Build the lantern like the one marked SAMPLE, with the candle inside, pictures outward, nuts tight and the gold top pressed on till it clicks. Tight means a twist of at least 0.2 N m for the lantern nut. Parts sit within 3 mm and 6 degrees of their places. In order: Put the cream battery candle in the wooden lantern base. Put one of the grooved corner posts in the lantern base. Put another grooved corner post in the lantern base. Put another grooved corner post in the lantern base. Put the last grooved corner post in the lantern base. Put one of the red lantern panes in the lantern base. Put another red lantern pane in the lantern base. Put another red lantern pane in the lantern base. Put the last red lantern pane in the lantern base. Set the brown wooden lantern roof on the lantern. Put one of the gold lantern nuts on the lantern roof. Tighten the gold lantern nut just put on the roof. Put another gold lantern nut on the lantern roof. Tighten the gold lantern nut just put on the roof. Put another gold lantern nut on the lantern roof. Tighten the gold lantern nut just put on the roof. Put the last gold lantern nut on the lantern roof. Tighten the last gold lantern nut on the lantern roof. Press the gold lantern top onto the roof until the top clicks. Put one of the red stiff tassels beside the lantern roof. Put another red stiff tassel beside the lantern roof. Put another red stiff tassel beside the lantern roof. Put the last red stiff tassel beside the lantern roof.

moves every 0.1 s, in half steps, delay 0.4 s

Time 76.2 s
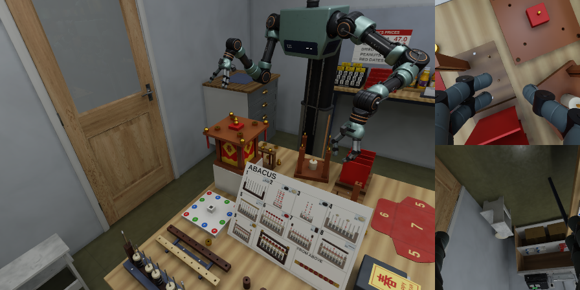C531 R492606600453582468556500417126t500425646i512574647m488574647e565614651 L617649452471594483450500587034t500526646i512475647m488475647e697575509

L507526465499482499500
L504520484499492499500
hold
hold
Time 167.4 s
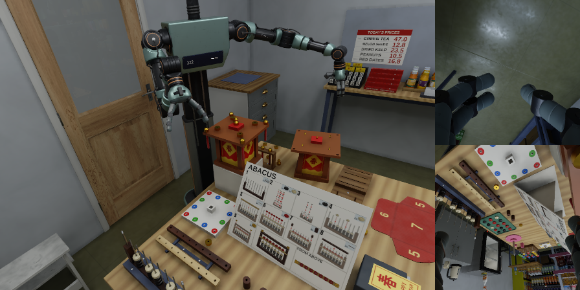C531 R458601454522583448592500540126t500425646i512574647m488574647e423613531 L670635592516598493531502595028t500523645i512478647m488478647e594558636

B535433495
B535434495
B535433494
B535435494
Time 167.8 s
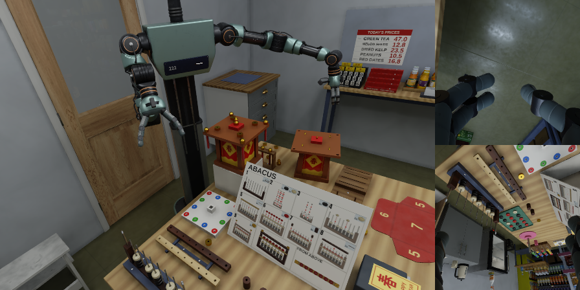C531 R440601433522583448592500539126t500425646i512574647m488574647e409613514 L653635567516598492533502595028t500523645i512478647m488478647e580559617

B534437495
B532440495
B530443495
B528447495
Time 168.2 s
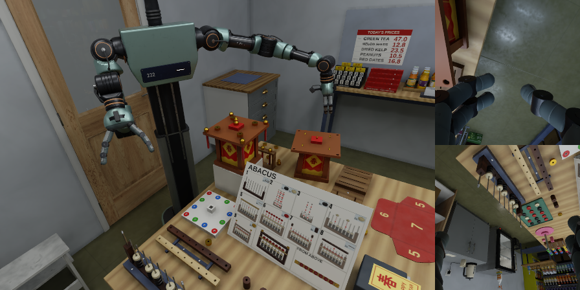C531 R414601406521583447593500537126t500425646i512574647m488574647e382613484 L630635537516598492534502594028t500523645i512478647m488478647e555559583

B526452496
B524455496
B521460497
B517466497
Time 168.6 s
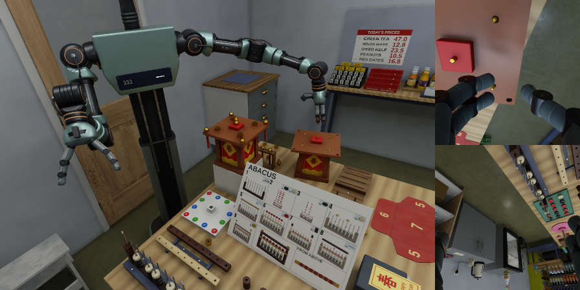C531 R397601387520583447593500536126t500425646i512574647m488574647e368613468 L614635515516598492535502594028t500523645i512478647m488478647e542559566

B515472498
B512478498
B509484499
B505490499
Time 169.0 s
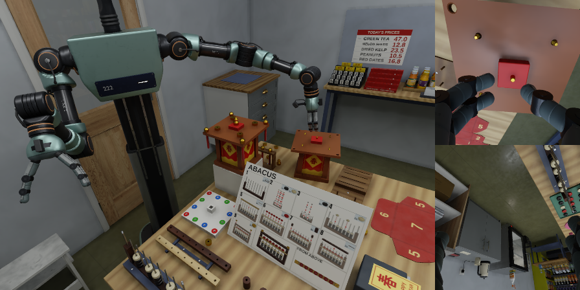C531 R382601371520583447594500535126t500425646i512574647m488574647e353613453 L600635497516598492536502593028t500523645i512478647m488478647e528559548

hold
hold
hold
hold
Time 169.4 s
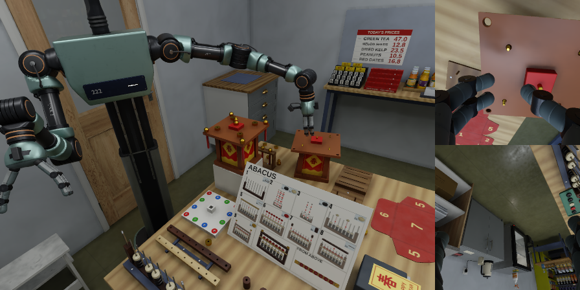C531 R374601364519583447594500535126t500425646i512574647m488574647e345613444 L594635489516598492537502593028t500523645i512478647m488478647e521558539

hold
hold
hold
hold
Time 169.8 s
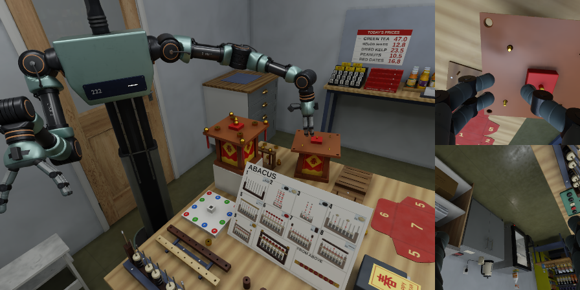C531 R375600365519582447594500534126t500425646i512574647m488574647e345613444 L594635489516598492537502593028t500523645i512478647m488478647e520559538

hold
L496496501t500501500i500499500m500499500
L487494484500496500500t500503500i500497500m500497500
L475490463501490501500
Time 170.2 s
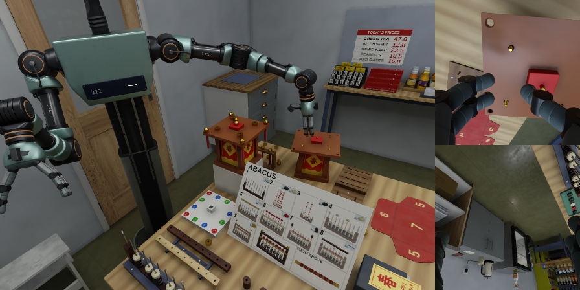C531 R374601364519583447594500534126t500425646i512574647m488574647e344613443 L594635489516598492537502593028t500523645i512478647m488478647e520559538

L456486436504482504500
L444482409503476506500
L438478395503472506500
L435476390503470506500
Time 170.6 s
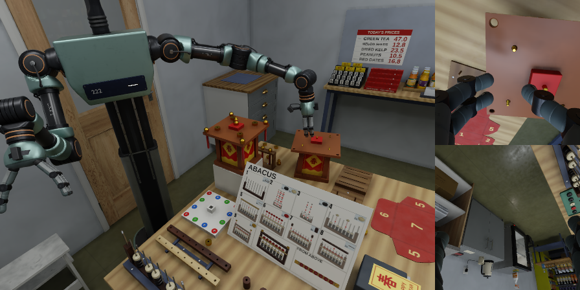C531 R375601364519582447594500534126t500425646i512574647m488574647e344613443 L592635485516598492534502594033t500525645i512476647m488476647e520560537

L432476387504468507500
L435478390504470507500
L434478388503470506500
L432478390501470504500
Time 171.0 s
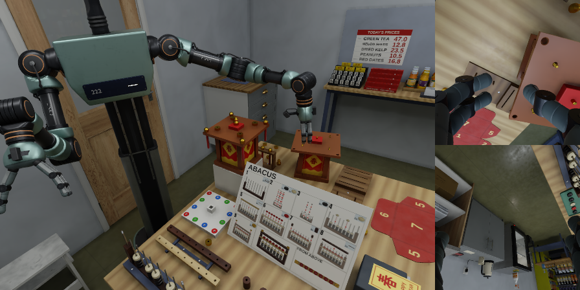C531 R374601364519583447594500534126t500425646i512574647m488574647e344613443 L582631467513599497518501598034t500526646i512475647m488475647e518571528

L430480395501470504500
L424482395500470506500
L420484399499470504500
L413488404497470503500
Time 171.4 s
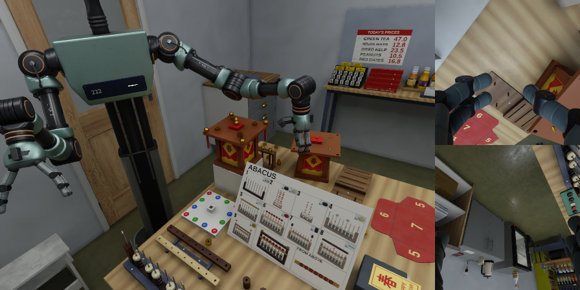C531 R374601364519583447594500534126t500425646i512574647m488574647e345613444 L569627443508600501495499600034t500526645i512475647m488475647e513582505

L407496415497470500500
L398502418499468499500
L394516430499468499500
L391530439499470496500
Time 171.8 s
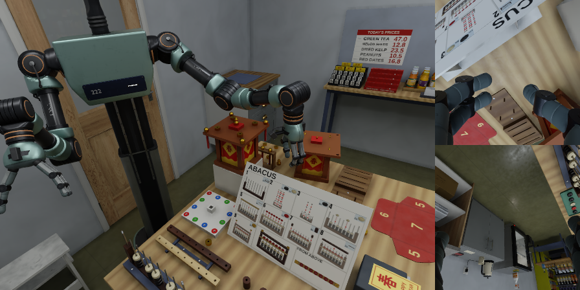C531 R374601364519583447594500534126t500425646i512574647m488574647e345613444 L553624421504600503474498596034t500526645i512475647m488475647e504584483

L393550452501472496500
L395562460503472497500
L401574472504474499500
L402582479503476497500
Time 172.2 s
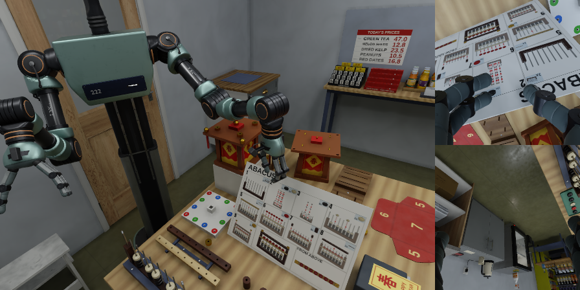C531 R374601364519583447594500534126t500425646i512574647m488574647e345613444 L532627405504600503452500588034t500526645i512475647m488475647e492587471

L407588488501476499500
L407592497501476501500
L409592505497476503500
L414590510494476503500
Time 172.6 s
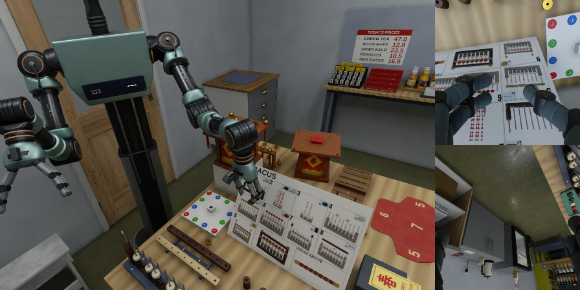C531 R374601364519583447594500534126t500425646i512574647m488574647e345613444 L511641396506600506436499577034t500526645i512475647m488475647e477593465

L415596517492474506500
L422596518490476504500
L438594520490482504500
L458580514492488503500
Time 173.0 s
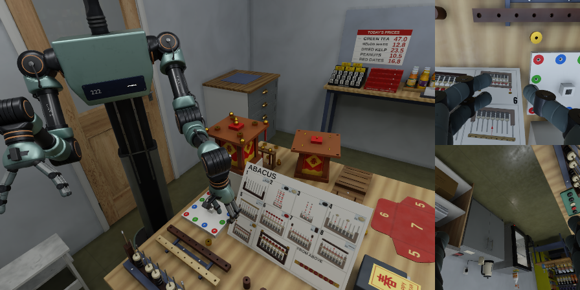C531 R374601364519583447594500534126t500425646i512574647m488574647e345613444 L492660395504600507424499564034t500526645i512475647m488475647e464599466

L476564510496492501500
L490542504
L499520501
hold
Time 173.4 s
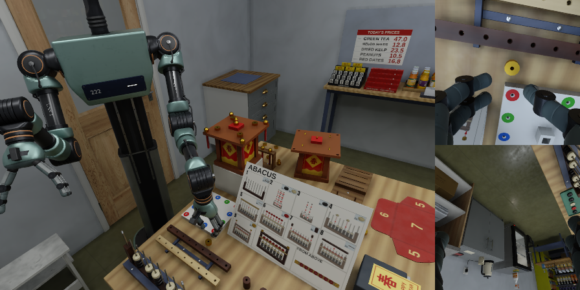C531 R374601364519583447594500534126t500425646i512574647m488574647e345613444 L477680398501600501415500552034t500526645i512475647m488475647e454606472

hold
hold
hold
hold
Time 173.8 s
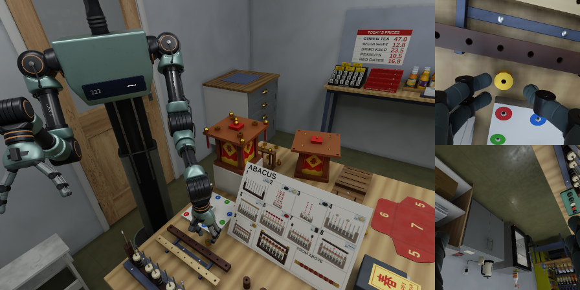C531 R374601364519583447594500534126t500425646i512574647m488574647e345613444 L475688398500600500413500550034t500526645i512475647m488475647e453606472

L500498503
L503498503
hold
L500498503
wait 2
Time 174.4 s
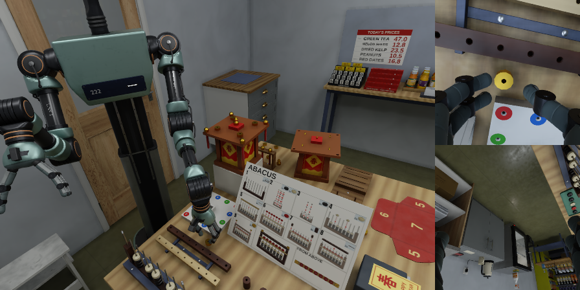C531 R374601364519583447594500534126t500425646i512574647m488574647e345613444 L475688398500600500413500550034t500526645i512475647m488475647e453606472

L499512501
L500528500t500496500i500504500m500504500
L501534501497500500500t500495500i500505500m500505500
L501530501t500495500i500505500m500505500
L500516503t500495500i500505500m500505500
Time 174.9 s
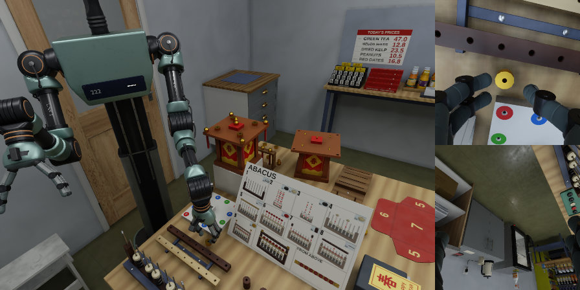C531 R374601364519583447594500534126t500425646i512574647m488574647e345613444 L475689399500600500413500550034t500526645i512475647m488475647e454606472

L500502503500500500500t500495500i500505500m500505500
L499498504t500495500i500505500m500505500
Lt500498500i500505500m500505500
Lt500498499i500502499m500502499
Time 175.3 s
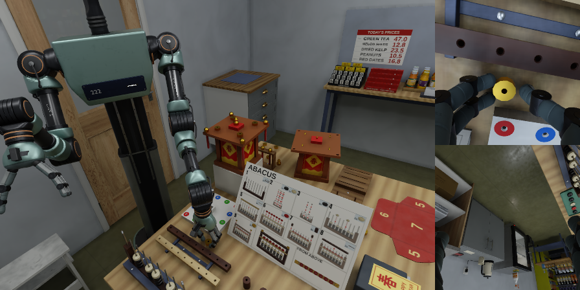C531 R374601364519583447594500534126t500425646i512574647m488574647e345613444 L475696398500600500413500550025t500521645i512480647m488480647e455604469

Lt500493497i500504498m500504498
Lt500489495i500506497m500507497
L499498501t500489495i500507497m500508497
Lt500490496i500508497
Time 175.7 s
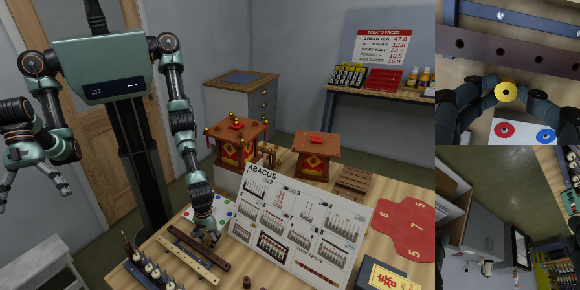C531 R374601364519582447594500534126t500425646i512574647m488574647e345613444 L475696398500600500413500550018t500518646i512484647m488483647e456604469

Lt500491497
hold
L500494503
L501478501
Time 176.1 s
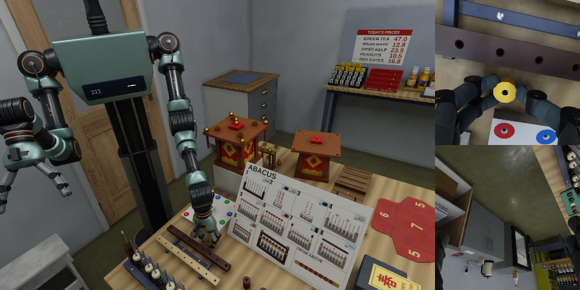C531 R374601364519583447594500534126t500425646i512574647m488574647e345613444 L475696398500600500413500550015t500516644i512484646m488484646e455604468

L503454500
L509422489
L514398477500498500500
L521382468
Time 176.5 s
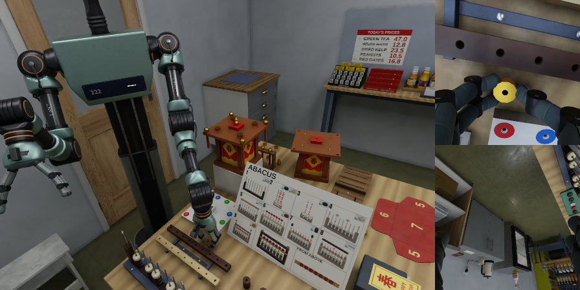C531 R374601364519583447594500534126t500425646i512574647m488574647e345613444 L475694398500600500413500550015t500516645i512484646m488484646e455604469

L523380463
L524380459500498500500
L523378458
L524378459
